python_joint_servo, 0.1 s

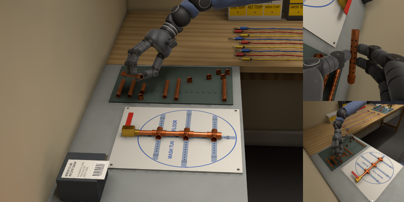R joints 88 44 -93 89 -32 29 88, 925 -49 113, 15 85 -50, 40 41 82, 8, tips 0 -16 176, 15 15 177, -15 15 177. Torso joints 551. Base. Camera -17 1129 913, 51 -68 -52, -82 -58 -5
arm.servo_j([1.538, 0.765, -1.626, 1.545, -0.550, 0.511, 1.536])
arm.gripper.move(0.008)
arm.move_thumb(0.000, -0.016, 0.176)
arm.move_index(0.015, 0.015, 0.177)
arm.move_middle(-0.015, 0.015, 0.177)
torso.move(0.551)
base.move(0.000, 0.000, 0.000)

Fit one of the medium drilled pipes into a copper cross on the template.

arm.servo_j([1.654, 0.727, -1.749, 1.614, -0.587, 0.442, 1.289])
arm.gripper.move(0.000)
arm.move_thumb(0.000, 0.001, 0.168)
arm.move_index(0.015, 0.002, 0.172)
arm.move_middle(-0.015, 0.002, 0.172)
torso.move(0.552)
